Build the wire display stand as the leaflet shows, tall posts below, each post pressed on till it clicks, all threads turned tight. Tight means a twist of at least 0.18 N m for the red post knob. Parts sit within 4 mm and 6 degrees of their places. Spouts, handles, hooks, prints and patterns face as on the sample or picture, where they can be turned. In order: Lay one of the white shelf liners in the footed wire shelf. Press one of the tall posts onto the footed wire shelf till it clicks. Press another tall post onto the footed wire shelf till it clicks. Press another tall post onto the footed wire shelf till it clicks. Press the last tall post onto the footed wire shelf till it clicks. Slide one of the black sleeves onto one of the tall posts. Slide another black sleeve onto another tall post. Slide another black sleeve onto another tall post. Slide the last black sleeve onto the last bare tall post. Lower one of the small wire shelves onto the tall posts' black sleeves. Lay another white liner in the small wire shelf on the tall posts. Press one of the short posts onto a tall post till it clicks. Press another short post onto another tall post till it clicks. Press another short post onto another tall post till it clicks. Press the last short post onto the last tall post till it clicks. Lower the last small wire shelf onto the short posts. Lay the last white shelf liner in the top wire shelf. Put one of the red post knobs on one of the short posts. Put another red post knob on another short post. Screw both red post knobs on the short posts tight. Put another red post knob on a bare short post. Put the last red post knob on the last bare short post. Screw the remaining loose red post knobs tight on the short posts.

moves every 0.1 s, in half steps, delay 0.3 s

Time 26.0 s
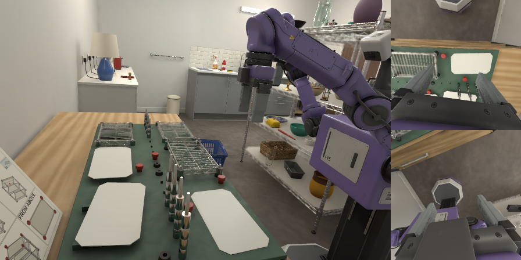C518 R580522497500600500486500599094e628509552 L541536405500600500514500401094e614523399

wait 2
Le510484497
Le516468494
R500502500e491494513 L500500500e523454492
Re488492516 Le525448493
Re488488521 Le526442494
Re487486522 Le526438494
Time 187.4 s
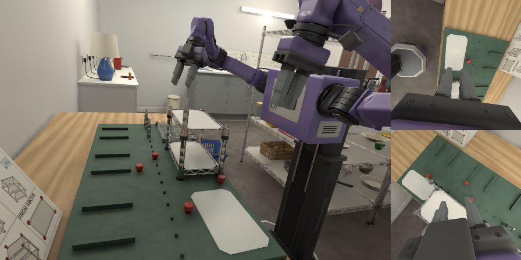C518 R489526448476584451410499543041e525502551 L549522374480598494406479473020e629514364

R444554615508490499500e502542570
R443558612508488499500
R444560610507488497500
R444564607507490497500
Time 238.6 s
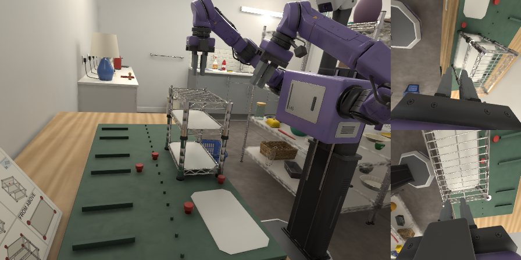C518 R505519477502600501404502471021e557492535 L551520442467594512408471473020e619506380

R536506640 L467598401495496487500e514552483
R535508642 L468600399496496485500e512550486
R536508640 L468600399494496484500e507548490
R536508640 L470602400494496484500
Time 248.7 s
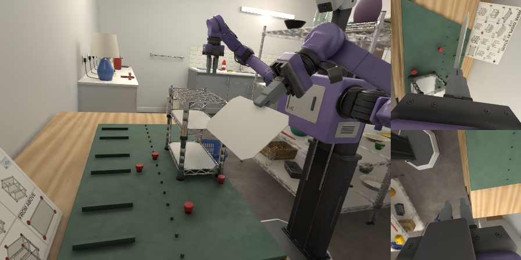C518 R522522549502600501404502471021e571496609 L540523387433571477433429477001e646523369

L462424588500502500500
L459438596499502502500e415452541
L457448602499502502500e416454546
L456462608e420456551
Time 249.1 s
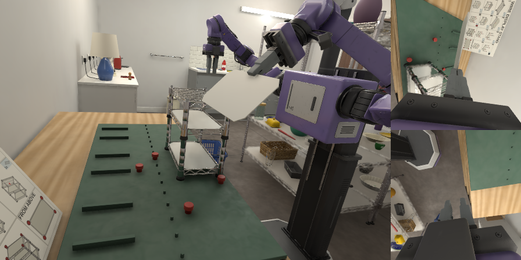C518 R522522549502600501404503471021e571496609 L535508398433571478433430477001e632517372

L453472611500502500500e424458556
L452482613e429462560
L452490613499502502500e431466564
L452498613499502502500e435472564
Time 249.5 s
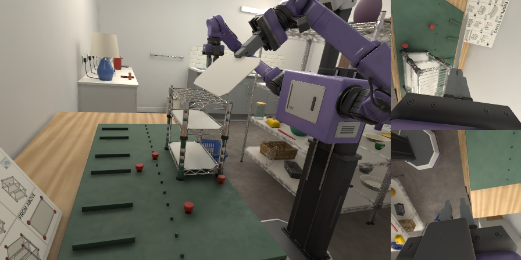C518 R522522549502600501404503471021e571496609 L528499414433571478432430478001e618509379

L453506611e438478567
L453518611e442484569
L455528605502502501500e446492567
L462540593e454502555
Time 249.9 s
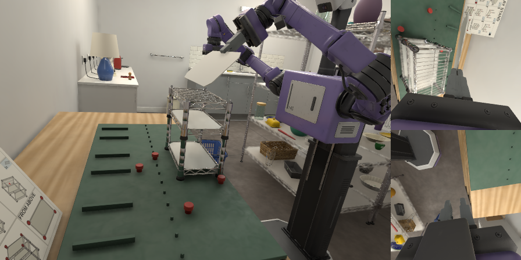C518 R522522549502600501404503471021e571496609 L519498433433571478432430479001e606503390

L468546573
L481544548
L490534525499502502500
L498520510
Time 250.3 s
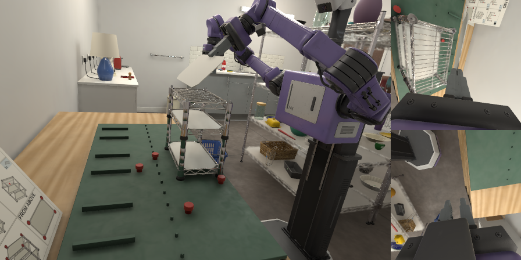C518 R522522549502600501404503471021e571496609 L512503449433571479432430479001e597501401

hold
hold
hold
L500500500
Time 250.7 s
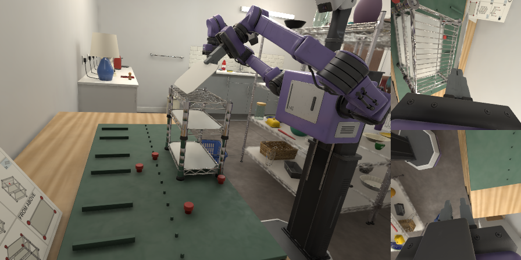C518 R522522549502600501404503471021e571496609 L510508454432571479432429480001e594502404

hold
L500504500
L500512500
L500520500
L501522498502500501500
L501520498
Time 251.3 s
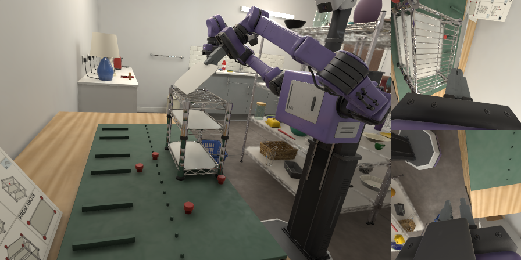C518 R522522549502600501404503471021e571496609 L510509454432571479432429480001e594503403

hold
L500506500500500500519
Le497508500
hold
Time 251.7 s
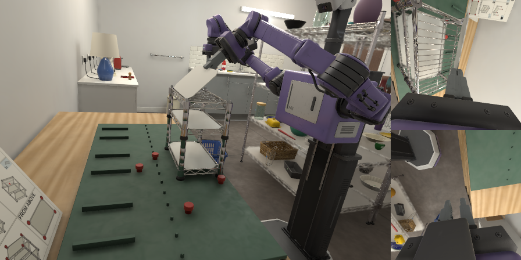C518 R522522549502600501404503471021e571496609 L510512454432570480433429480001e594504402

hold
L504506501501500498500
L510516502502500494500
L521532505504500488500
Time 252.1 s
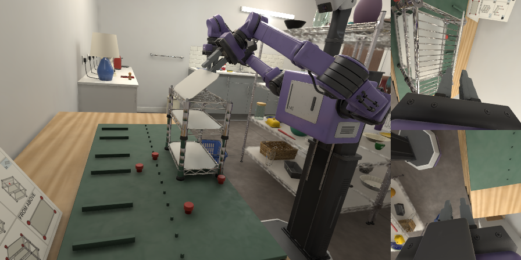C518 R522522549502600501404503471021e571496609 L510513454432571480432429480020e594505402

L527546507505500479500
L529558508508500474500e498510496
L527564507509500470500e496512499
L523564506510500468500e492518501
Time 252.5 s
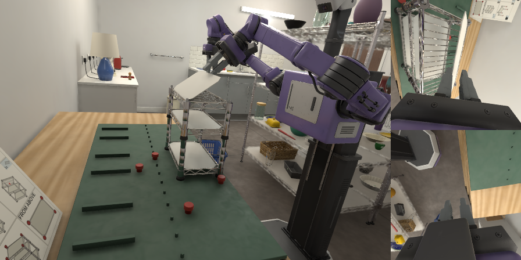C518 R522522549502600501404503471021e571496609 L512516455435573481430432479020e594505402

L519560504511500464500
L517548504510500461500
L512530504512500459500
L509508504512500459500
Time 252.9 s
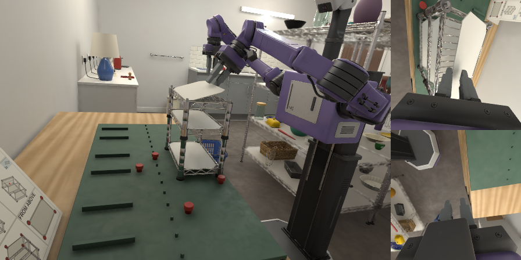C518 R522522549502600501404503471021e571496609 L516526456448584485419446476020e593507401

L509484504510500465500
L509458504510500473500
L508432503505500482500e498458538
L506422502504500488500
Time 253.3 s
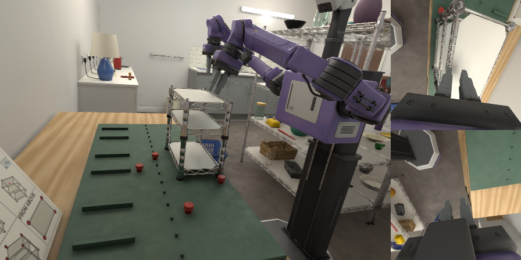C518 R522522549502600501404503471021e571496609 L518531456469594491409467473020e592506404

L504432501
L503452500
hold
hold
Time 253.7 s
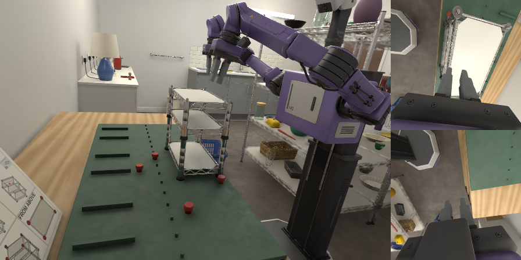C518 R522522549502600501404503471021e571496609 L519520457479598494406478472020e591500410

L500498500
hold
hold
B504500503
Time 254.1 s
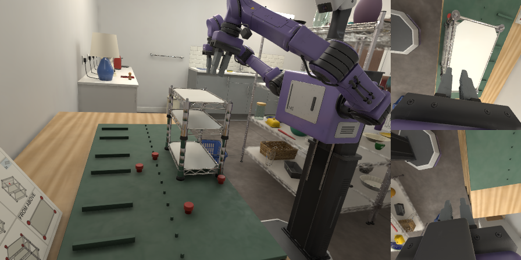C518 R522522549502600501404503471021e571496609 L520516457480598494406479472020e591496413

B517500510
B533501519
B544501526
B547501527
L496504495501500498500 B542501524
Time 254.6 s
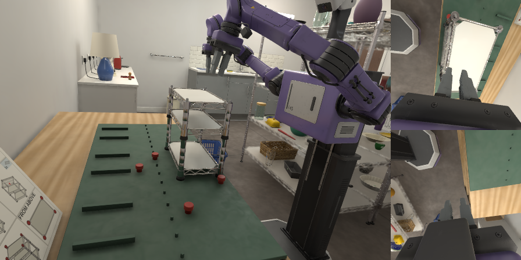C518 R520522547502600501405502470021e567496607 L519515455479598493407478471020e590496411

R506496502 B529501517
L513492506
R513494506
hold
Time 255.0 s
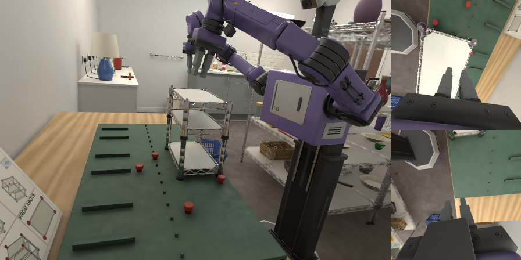C518 R496523530503600502407503463021e542496594 L502517438481598493409480464020e579496401

hold
hold
hold
hold
